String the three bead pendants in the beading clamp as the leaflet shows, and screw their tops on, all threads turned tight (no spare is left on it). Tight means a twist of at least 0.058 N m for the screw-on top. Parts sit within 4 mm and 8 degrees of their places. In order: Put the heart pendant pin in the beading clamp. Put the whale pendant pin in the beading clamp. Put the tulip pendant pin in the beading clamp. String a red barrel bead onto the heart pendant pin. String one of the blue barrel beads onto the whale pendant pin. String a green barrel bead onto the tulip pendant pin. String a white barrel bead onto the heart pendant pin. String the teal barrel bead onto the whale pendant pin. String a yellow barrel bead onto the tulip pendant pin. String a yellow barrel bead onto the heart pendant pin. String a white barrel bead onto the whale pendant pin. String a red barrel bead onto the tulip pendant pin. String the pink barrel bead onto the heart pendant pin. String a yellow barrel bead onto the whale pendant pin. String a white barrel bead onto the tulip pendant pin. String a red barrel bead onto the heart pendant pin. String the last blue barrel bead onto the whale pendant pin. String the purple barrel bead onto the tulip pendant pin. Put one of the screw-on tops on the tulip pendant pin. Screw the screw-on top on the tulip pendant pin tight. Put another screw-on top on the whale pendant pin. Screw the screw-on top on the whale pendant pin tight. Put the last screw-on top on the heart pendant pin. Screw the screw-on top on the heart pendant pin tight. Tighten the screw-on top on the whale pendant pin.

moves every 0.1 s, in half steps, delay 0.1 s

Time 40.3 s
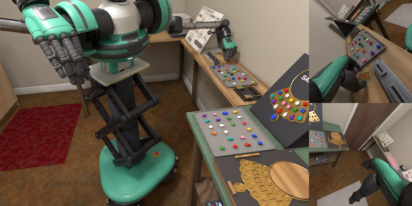C533 R451544357500600500573500431096t515488623i521606624m504606625r487607622l472604602e360523407 L614625563510599495496506600017t515475624i515430626m506457574r490459566l478461559e531571577

L502510496502518499500
L502516499500510500500
L500516500500504500500
L500512500
hold
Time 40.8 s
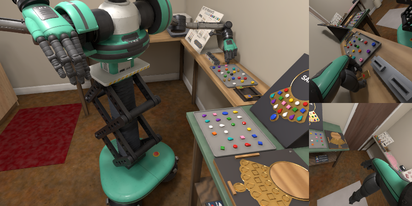C533 R451544357500600500573499431096t515488623i521606624m504606625r487607622l472604602e360523407 L614628562510599494506505600017t515475624i515430626m506457574r490459566l478461559e535571575

hold
Lt501501501i500501500
Lt501499501
Lt500498500i500504499m500500499r500500499l501500499
Lt500497499i500504499m500500498r500500498l501500498
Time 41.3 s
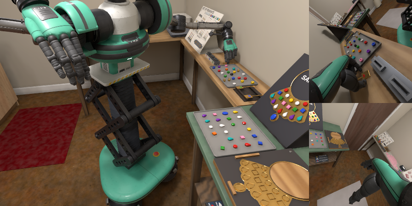C533 R451544357501600500573500431096t515488623i521606624m504606625r487607622l472604602e360523407 L614628562510599495506505600016t515475625i515431626m506457574r490459565l479461559e535571575

Li500504499m500500497
Lr500500498l500500498
Li500501500
hold
hold
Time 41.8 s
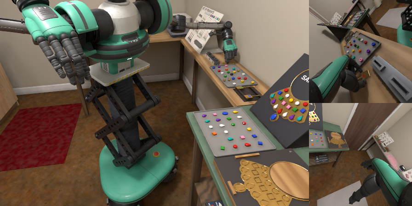C533 R451544357500600500573500431096t515488623i521606624m504606625r487607622l472604602e360523407 L614629562510599495506505600013t514474624i515435625m507457571r491460563l479461557e535571575

Lm500500499
hold
hold
hold
hold
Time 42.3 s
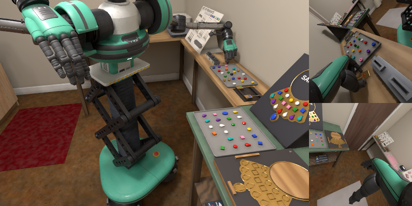C533 R451544357500600500573499431096t515488623i521606624m504606625r487607622l472604602e360523407 L614629562510599495506505600013t514474624i515435625m507456570r491460563l479461557e535571575

hold
hold
hold
hold
hold
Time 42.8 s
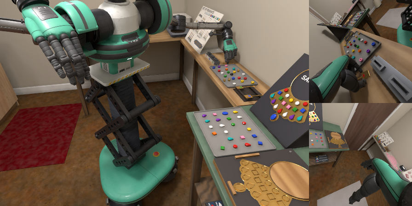C533 R451544357500600500573499431096t515488623i521606624m504606625r487607622l472604602e360523407 L614629562510599495506505600013t514474624i515435625m507456570r491460563l479461557e535571575

hold
hold
hold
hold
hold
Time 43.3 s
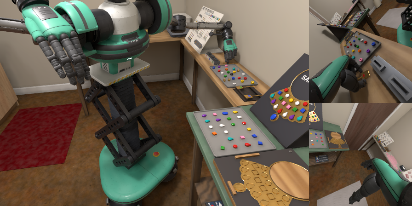C533 R451544357500600500573499431096t515488623i521606624m504606625r487607622l472604602e360523407 L614629562510599495506505600013t514474624i515435625m507457570r491460563l479461557e535571575

hold
hold
hold
hold
hold
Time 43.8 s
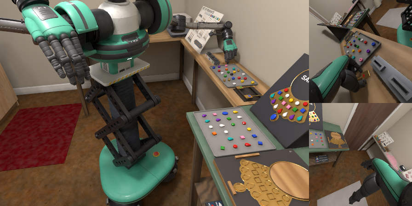C533 R451544357500600500573499431096t515488623i521606624m504606625r487607622l472604602e360523407 L614629562510599495506505600013t514474624i515435625m507457570r491460563l479461557e535571575

hold
hold
hold
hold
hold
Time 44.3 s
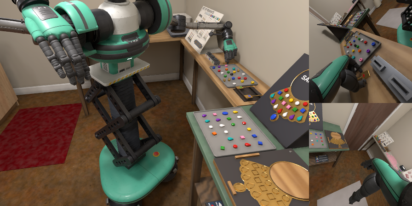C533 R451544357501600500573499431096t515488623i521606624m504606625r487607622l472604602e360523407 L614629562510599495506505600013t514474624i515435625m507456570r491460563l479461557e535571575

hold
hold
hold
hold
hold
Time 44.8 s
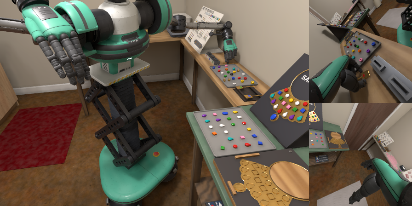C533 R451544357500600500573499431096t515488623i521606624m504606625r487607622l472604602e360523407 L614629562510599495506505600013t514474624i515435625m507457570r491460563l479461557e535571575

hold
hold
hold
hold
hold
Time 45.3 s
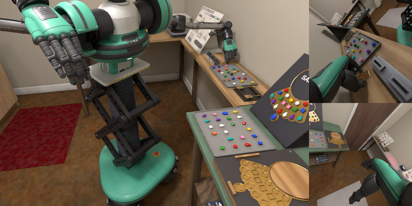C533 R451544357500600500573499431096t515488623i521606624m504606625r487607622l472604602e360523407 L614629562510599495506505600013t514474624i515435625m507456570r491460563l479461557e535571575

hold
hold
hold
hold
hold
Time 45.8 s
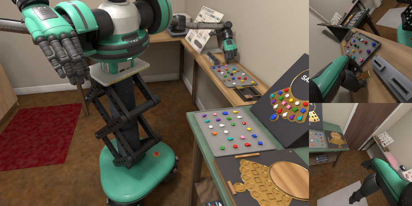C533 R451544357500600500573499431096t515488623i521606624m504606625r487607622l472604602e360523407 L614629562510599495506505600013t514474624i515435625m507457570r491460563l479461557e535571575

hold
hold
hold
hold
L500504500500494500500
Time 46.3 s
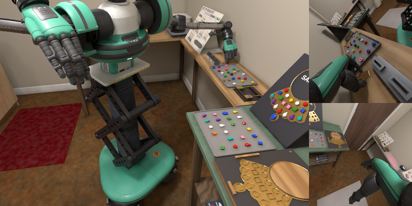C533 R451544357500600500573499431096t515488623i521606624m504606625r487607622l472604602e360523407 L614629562510599495506505600013t514474624i515435625m507456570r491460563l479461557e535571575

L500504500500486500500
L500504500498480501500t501498500
L498504501498476501500
L498504501499476498500
L498502501500476500500
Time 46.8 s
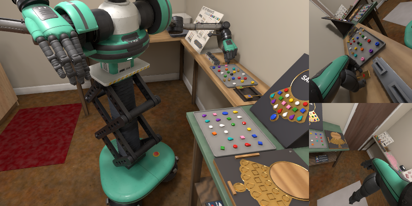C533 R451544357500600500573500431096t515488623i521606624m504606625r487607622l472604602e360523407 L615629562511599496489505599012t513473624i515435625m507457570r491460563l479461557e529573577

L497502503498476501500
L498502501498476501500
L498502501500476500500
L498502501500476500500e473502508
L498502501500478500500
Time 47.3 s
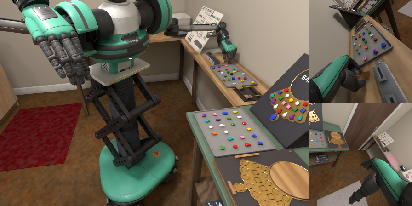C533 R451544357500600500573500431096t515488623i521606624m504606625r487607622l472604602e360523407 L614629563511599499467505594011t514471623i515435625m507457570r491460563l479461557e523575578

L498502504499480498500i500501500
L497502505499484498500
L497502505500488500500
L497502508500492500500
L495502510500492500500i500502500
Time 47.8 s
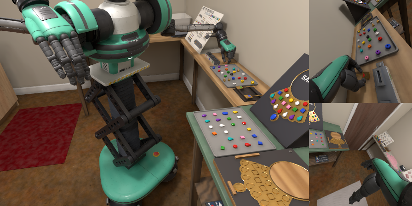C533 R451544357500600500573500431096t515488623i521606624m504606625r487607622l472604602e360523407 L614629564511599500455505589010t515470623i515435625m507457570r491460563l479461557e518576579

L495502510500492500500
L497502508500494500500t500501501
L497502508500494500500i500503499
L497502508500492500500t500500501
L496502511500492500500
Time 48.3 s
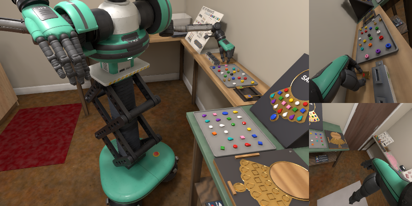C533 R451544357500600500573500431096t515488623i521606624m504606625r487607622l472604602e360523407 L613629566511599501449505586007t515469624i515437625m507457570r491460563l479461557e516577580

L496504511500494500500i500501500
L497504508500494500500t500502500i500500501m500500501
Lt500505500i500497500m500500502r499500501l500500501
Lt500507500i500495500r500500502l500500502
Lt500506501i500495500m500500502r500500502
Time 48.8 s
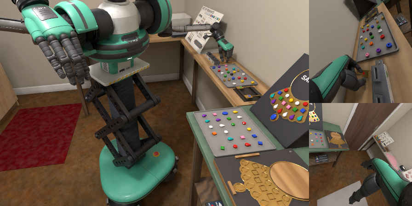C533 R451544357500600500573500431096t515488623i521606624m504606625r487607622l472604602e360523407 L612629568511599501446506584010t515470623i515435625m507457571r490460564l479461558e514577580

L500502500t500506501i499495501m500500502r500500502l500500502
Lt500506502i499496501m499500502
Lt501507501i500499500
hold
L500496503500504500500t501507501m500500501
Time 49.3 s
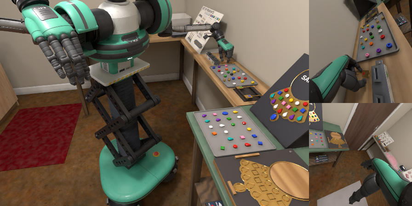C533 R451544357500600500573500431096t515488623i521606624m504606625r487607622l472604602e360523407 L612628567511599501445505584015t515474624i515431625m506457574r490460566l478461559e514577580

L500486503500506500500
L500476500500508500500t500502500
L502470499500510500500t500498500
L502470499500510500500t500496499
L500474500500510500500
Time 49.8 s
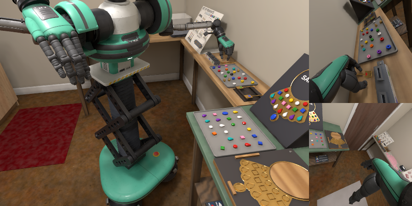C533 R451544357500600500573500431096t515488623i521606624m504606625r487607622l472604602e360523407 L612623568511599500452505588018t516477625i515431625m506457574r490460566l478461559e516575581

L500484500
L500492500
hold
L500498500
hold
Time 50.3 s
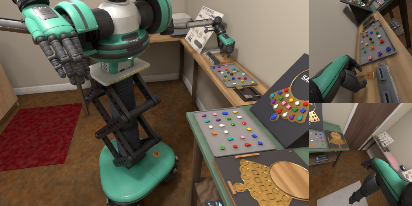C533 R451544357500600500573500431096t515488623i521606624m504606625r487607622l472604602e360523407 L612620568511599500454505589016t516475624i515431625m506457574r490460566l478461559e516574581

L500498500500502500500
hold
hold
hold
Lt499502501i499498501
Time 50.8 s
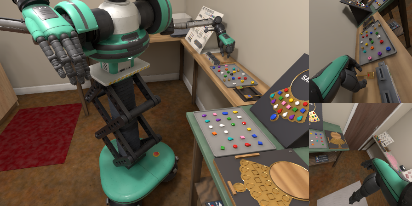C533 R451544357500600500573500431096t515488623i521606624m504606625r487607622l472604602e360523407 L612620568511599500455505589016t516475624i515431625m506457574r490460566l478461559e517574581

Lt499510502i499488502
Lt499523502i499476501
Lt500529500i500472499
Lt501528497i501475496
Li501486497
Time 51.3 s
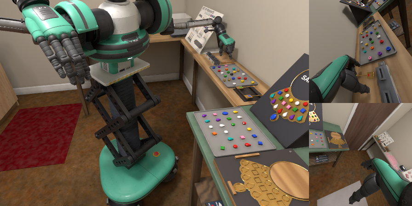C533 R451544357500600500573500431096t515488623i521606624m504606625r487607622l472604602e360523407 L612620568511599500455505589061t515505625i515400626m506457574r490460566l478461559e517574581

Lt500508498
hold
Lt500499500i499500500
L500500500500502503500t500494502i500506502
L500500500500504506500t500489501i500511501
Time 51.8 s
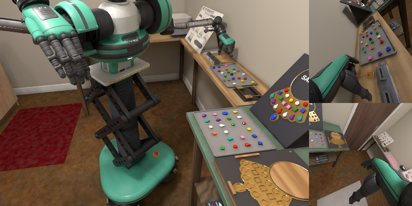C533 R451544357500600500573500431096t515488623i521606624m504606625r487607622l472604602e360523407 L612620568511599500456505590069t515510624i515396624m506457574r490460566l478461559e517574581

L502500499500506506500t500486500i500511501
L502500499500506506500t500489498i500511497
L502498499500506506500t500491493i500511489
L502498499500506506500t500490487i501514483
L502500499500506506500t500489485i501511486
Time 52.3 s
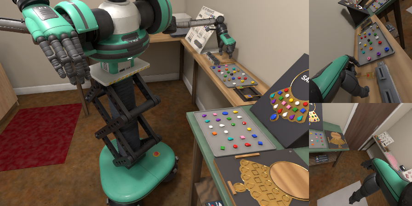C533 R451544357500600500573500431096t515488623i521606624m504606625r487607622l472604602e360523407 L612620567505600499461503592039t516491618i515418615m506457574r490460566l478461559e521572580

L502500499500508506500t500490488i501509492
L502500499500508506500t500494494i500503498
L502500499500506506500i500504500
L500500497500506506500t500498500i500501500
L502498499500506506500t500497499i500503499m500500499
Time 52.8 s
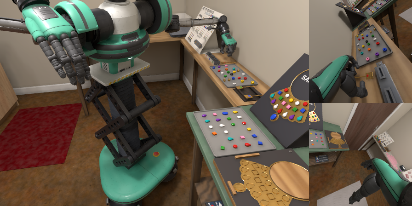C533 R451544357500600500573500431096t515488623i521606624m504606625r487607622l472604602e360523407 L612620567500600498467502594025t516482607i516427608m506457574r490460566l478461559e526570580

L502498499500506506500t501498500i500501500m500499500
L502498499500506506500i500502499
L500500497500508506500t501497499i501505499m500500498r500500498l501500498
L502500499498508507500t500501500i500501500m500501500r500500501l501500500
L502500499498506507500t500499500i500498501r500500501
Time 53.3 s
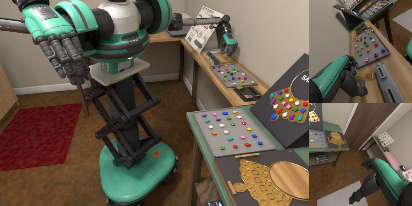C533 R451544357500600500573500431096t515488623i521606624m504606625r487607622l472604602e360523407 L613620566494600498473501596020t517478606i517431607m506456573r490460565l479461558e531568578

L502500499500506506500t500501501m500500501
L500500497500506506500
L500500497500506506500
L502500499500508506500
L502498499500508506500
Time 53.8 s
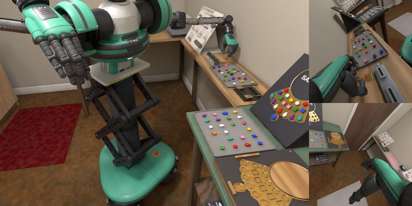C533 R451544357500600500573500431096t515488623i521606624m504606625r487607622l472604602e360523407 L613620566489599497479500598022t517479607i517428608m506457574r490460566l479461559e536566576

L502498499500506506500
L502500499500506506500
hold
hold
Lt500499500i500501500
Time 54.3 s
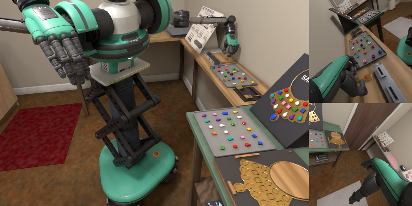C533 R451544357500600500573500431096t515488623i521606624m504606625r487607622l472604602e360523407 L613620565485599498483500599022t517479607i517428608m506457574r490460566l479461559e539564575

Lt500498499i500502499
Lt500495498i500505498m500500498r500500498l500500499
L502506499t500498499i500502499m501500500r500500499l500501500e503496500
L500518500t500496499i500503499m500500499r500500498l500500499e504498499
L498526501t500501501i499498501m500500501r500500501l500500501e506500498
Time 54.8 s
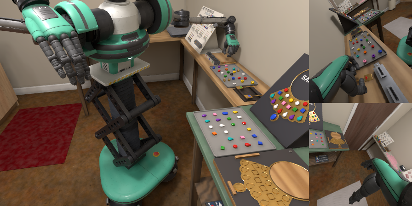C533 R451544357500600500573500431096t515488623i521606624m504606625r487607622l472604602e360523407 L613622565485599498483500599017t517475605i517431606m507457573r490460565l479461559e540564575

L500530500
L500528500m500500501
L500524500i500499500
L500518500
L500510500
